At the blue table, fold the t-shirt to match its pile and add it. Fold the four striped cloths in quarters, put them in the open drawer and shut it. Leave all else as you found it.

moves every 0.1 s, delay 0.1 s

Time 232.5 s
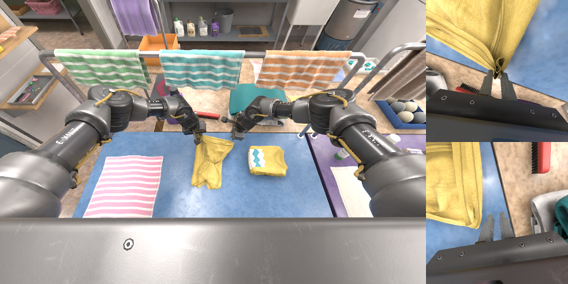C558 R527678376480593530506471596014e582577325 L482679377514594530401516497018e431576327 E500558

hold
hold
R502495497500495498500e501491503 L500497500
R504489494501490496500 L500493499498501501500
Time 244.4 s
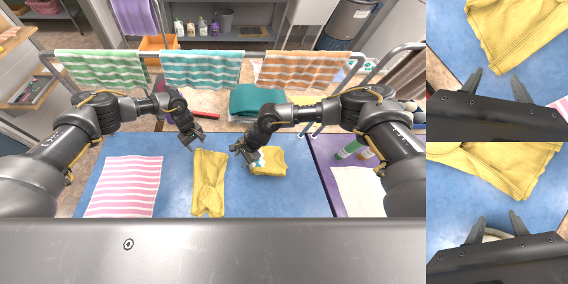C558 R533671334480598497453493588051e598572323 L480674354519598497426512434061e422579325 E500558

R500504520498514503496 L492502498498487497500
R500504519498514503500 L493502497498487497495
R500504516498514503496 L494501498498486497500
R500503512498512502500 L495501498498487498495
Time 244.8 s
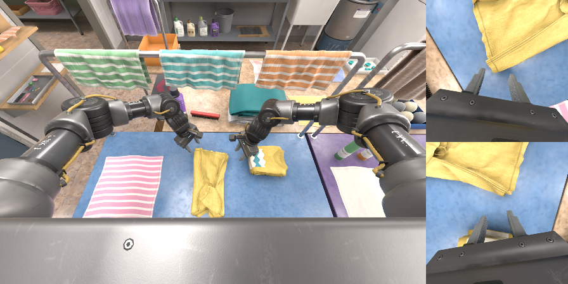C558 R533673343476597498472495596043e598574322 L477674353524597498440513421051e415581323 E500558

R500501507499508501495 L497501499499492499500
L498500500500497499495
R501500500
hold
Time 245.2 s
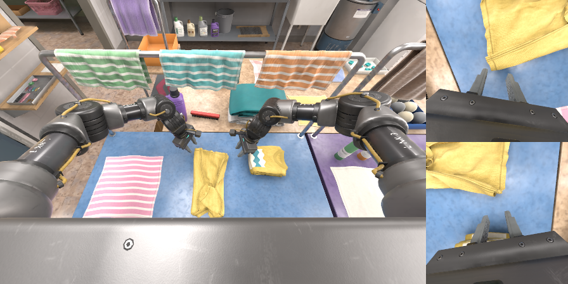C558 R533673346474597499484496599034e598576322 L475675353526597500451513414041e412583321 E500558

hold
R501499495500501500495 L505499499501507500495
R502498490 L509497499503514500500
R503497485500502501500 L512496499504517500500
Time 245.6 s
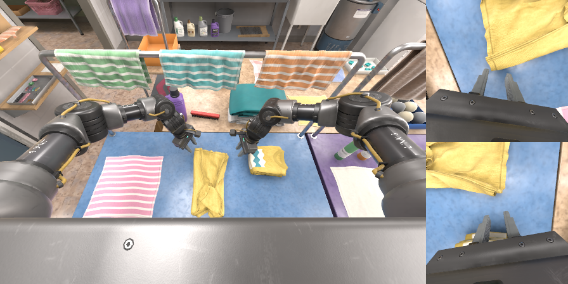C558 R533673345474597500484496599029e599576321 L476674353526596499448513415036e412583321 E500558

R504496483 L513495498504518500500
R503495480499502501500 L515495497503517499500
R502495478 L517496497503517499500
R502496476499502500500e512498495 L518497497504517499500
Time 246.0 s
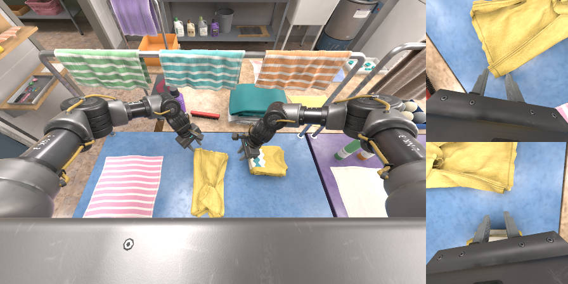C558 R534672339473596500487496599029e604576319 L481673352527596498429518432036e416580323 E500558

R502496475 L520496496504518499500
R502496473500502501500 L521497496503517500500
R502497471499502501500 L523497495503517500500
R500498470499502501500 L524498495504517499500
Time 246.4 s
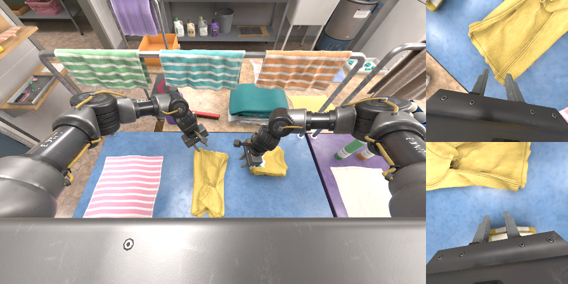C558 R535670328473596500489497599029e609576317 L489671351527596496415521452036e423579325 E500558

R499499469 L524498495504517499500
R497500468499501501500 L524500495504517499500
R496500469499502501500 L525500494503517500500
R495501469e500507497 L526502493503517500500
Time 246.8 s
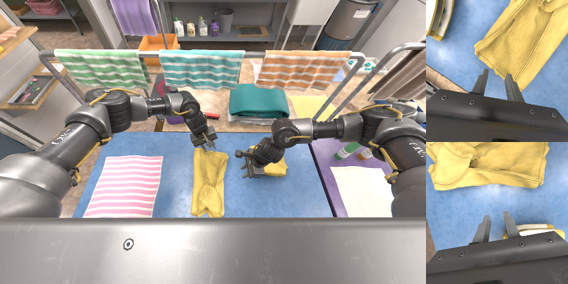C558 R535670316471596500492498600029e612579314 L499671349527596495406524475036e432577327 E500558

R494501469500502500500 L528503493504517499500
R492501471500502500500 L526505492504517499500
R491501471499502501500 L523506493504517499500
R490501472 L518507494503517499500
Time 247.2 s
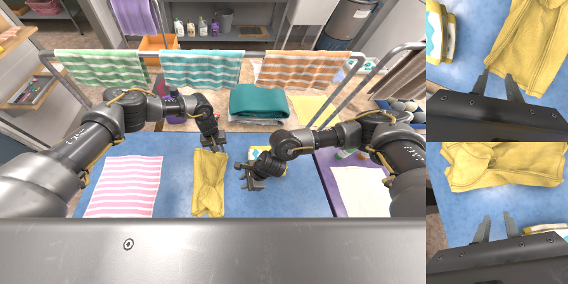C558 R532670303471596500495498600029e611583312 L510672346526596493403526500036e443577327 E500558

R489502474499502501500 L515508495503517500500
R489503476 L511509497504517500500
R490503478500502500500 L508511497504516499500
R491502480500502500500 L505514498502511499500
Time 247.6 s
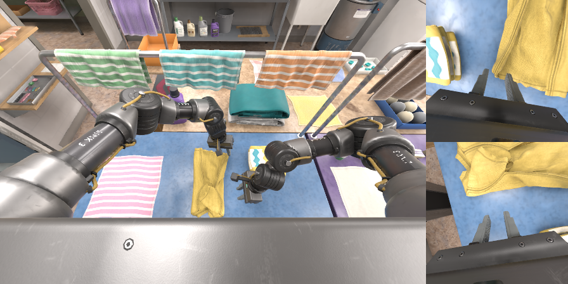C558 R528671293470595500498499600029e607588311 L517675344524597491407525525036e453577325 E500558

R491502483 L504515498
R491502485499502501500e490507501 L503514498
R493502488e492506500 L501511499
R496501493 L501507500
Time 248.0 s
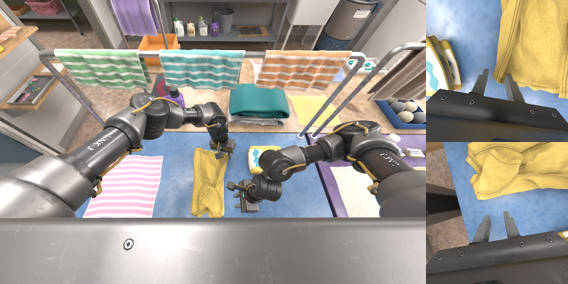C558 R525672285469595501500499600029e603592311 L519681343524597490410526534036e457580323 E500558

hold
hold
hold
L499500500500500500495
hold
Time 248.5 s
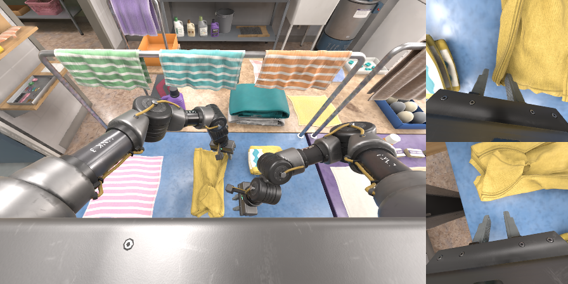C558 R523672284469595500501500600029e601593311 L519683343524597491410526534036e458581322 E500558

hold
L500500499500500500495
hold
hold
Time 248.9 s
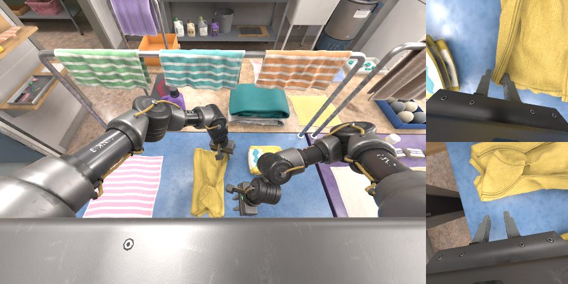C558 R524672284469595500501500600029e601593311 L519683343524597491410526534027e458581322 E500558

L500499500500500500495
hold
L500500500500500500495
hold
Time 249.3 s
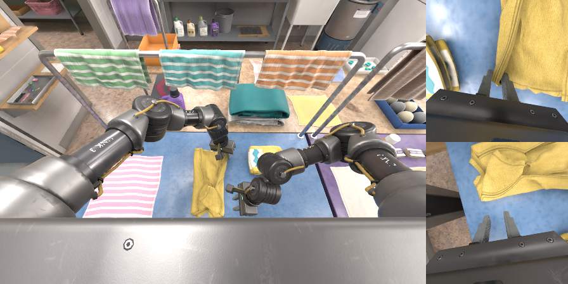C558 R524672284469595500501500600029e601593311 L519683343524597491410526534017e458581322 E500558

L500500500500500500495
hold
hold
hold
L500500500500500500497
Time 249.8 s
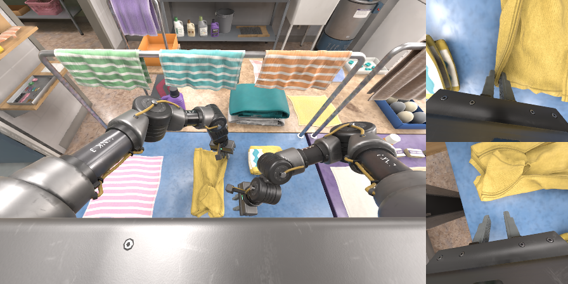C558 R524672284469595500501500600029e601593311 L519683343524597491410526534012e458581322 E500558

hold
L500500500500500500497
hold
hold
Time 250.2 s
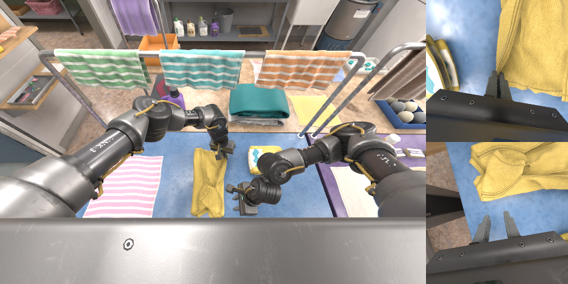C558 R524672284469595500501500600029e601593311 L519683343524597491410526534004e458581322 E500558

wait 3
L499497500500498498500
L497494501500495495500
L494492502499494494500
L492493503498493494500e475498505
